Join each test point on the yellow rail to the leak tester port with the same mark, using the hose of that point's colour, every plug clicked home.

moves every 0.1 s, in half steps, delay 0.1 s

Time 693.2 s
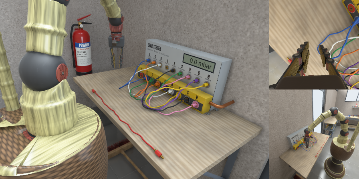C525 R477591535501599513600499502030e455463442

R428530437498460502500
R426530437498460502500
R426530437500460502500
R426532437500458502500
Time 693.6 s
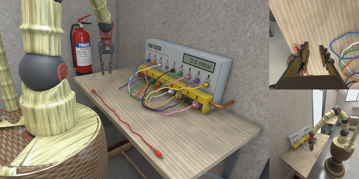C525 R462598523497599511595500530030e450461437

R432528444500462500500
R445522453500470500500
R464512470500480502500
R485504483
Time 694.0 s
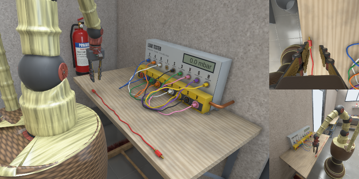C525 R448605512494599511584499554030e445459433

hold
hold
R500496498
hold
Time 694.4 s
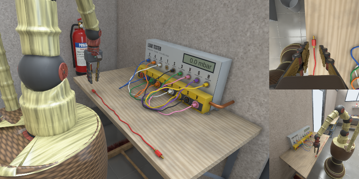C525 R446606510493599510582500558030e444459433

R498496498
R496494499
hold
hold
hold
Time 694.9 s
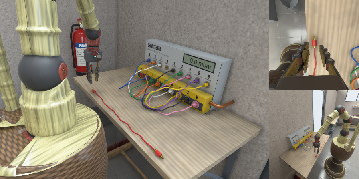C525 R445606510493599510582500558030e444459433

R506522491500502500500
R509550486
R508574483500502500500
R505576487
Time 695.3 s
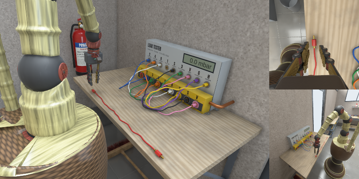C525 R446611509493599509582500557030e445462436

R504558491
R501534494
R500512498
hold
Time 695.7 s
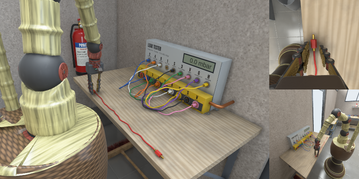C525 R447623508493599510582500557030e446468442

hold
R501498496500500500470
hold
hold
hold
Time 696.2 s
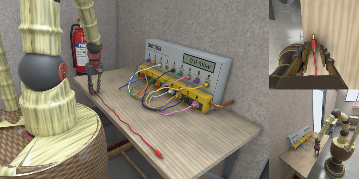C525 R447624508493599510583500557030e446469443

hold
hold
hold
hold
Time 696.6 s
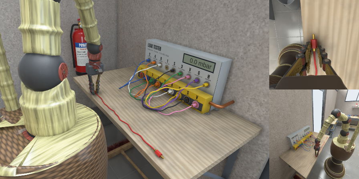C525 R447624508493599510583500557017e446469443

hold
hold
hold
hold
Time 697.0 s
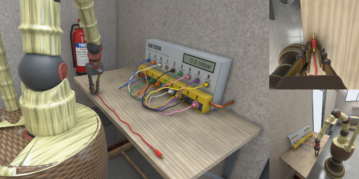C525 R447624508493599510582500557016e446469443

hold
hold
R500468498500504500500
R500440500500510500500
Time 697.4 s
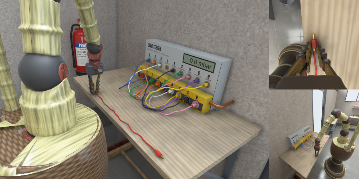C525 R447624508493599510582500557016e446469443

R509422508500522500500
R521428517500534500500
R536440532500540500500
R548450545500540500500
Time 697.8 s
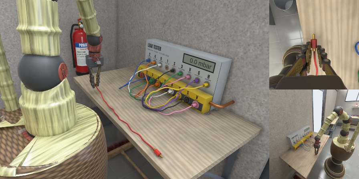C525 R449611509495599511590500544016e446462436

R555456549500540500500
R557458549500540498500
R557458549500540498500
R555456549500540498500
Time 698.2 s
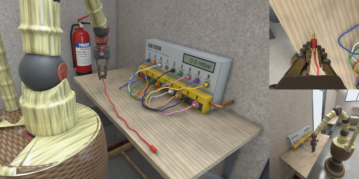C525 R460603519498599512599500516016e449461437

R556456551500542500500
R557458551500540500500
R557458551500540498500
R557458549502540498500
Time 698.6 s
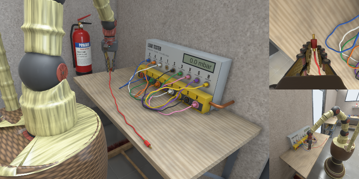C525 R471594530501599511599501487016e453462441

R555458549502540498500
R555460549502540498500
R556464551500540498500
R558468551500540500500
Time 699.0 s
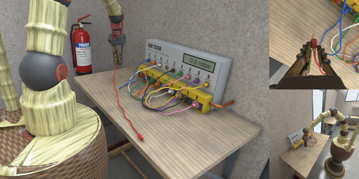C525 R483586541505599511591500459016e457465446

R558474553500540500500
R560482552500540498500
R560494554502540498500
R560510552502540498500
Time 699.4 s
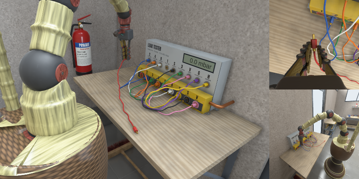C525 R495582553507599508576499435016e462472454

R550544544502532498500
R536576530502524498500
R518602512
R506606501
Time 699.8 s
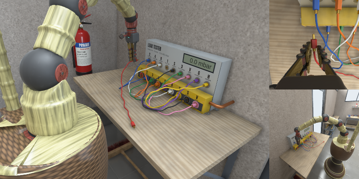C525 R505590563509599506558499419016e468485464

R505598495502500500500
R511584496
R516564499
R516548499
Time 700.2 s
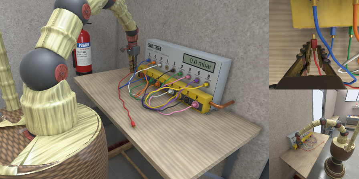C525 R507611564509599506557500418016e470495470

R511522498
R503504497
hold
hold
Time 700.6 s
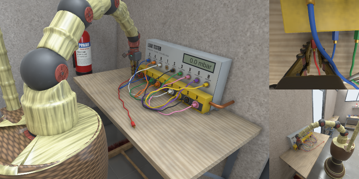C525 R510618564509599507557500418016e472499471

hold
hold
R504496499
R508494502
